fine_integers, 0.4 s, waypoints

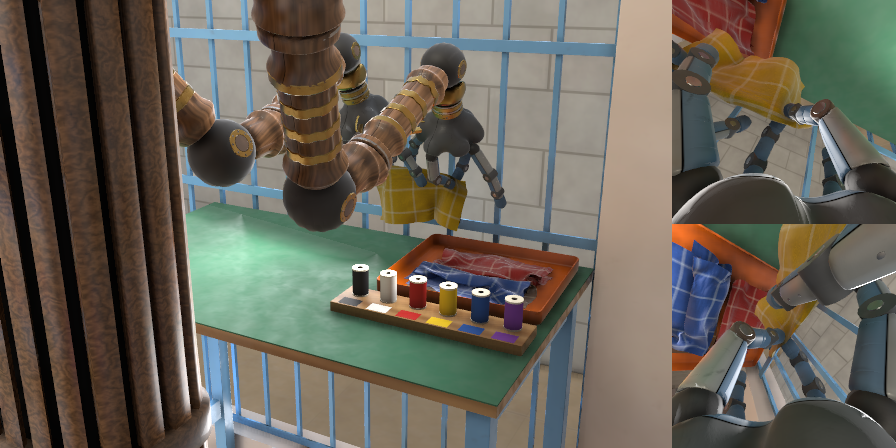R 790 -141 170, 45 9 -89, 87 -29 41, 0, tips 0 -11 175, 116 0 177, 0 8 173, -116 0 177. L 790 22 171, 37 -16 -92, -85 34 -40, 0, tips 0 12 178, 116 0 177, 0 -6 174, -116 0 177. Base. Camera -651 -734 618, 81 49 -33, 52 -86 -2
79008,-14110,16975,22834,17349,6231,0,0,-1128,17461,11565,4,17671,22,754,17309,-11554,1,17686,79040,2165,17094,-16127,23842,-5037,0,0,1213,17754,11552,-12,17692,-22,-600,17413,-11617,-25,17650,0,0,0

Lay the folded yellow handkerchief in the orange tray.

83047,-29092,15038,22888,17296,6210,0,0,425,16357,11573,4,17664,21,-1493,15610,-11529,1,17696,83017,-12757,15202,-16115,23832,-5023,0,0,-962,16241,11651,-12,17678,-22,1942,15514,-11579,-25,17667,-5,8,-2
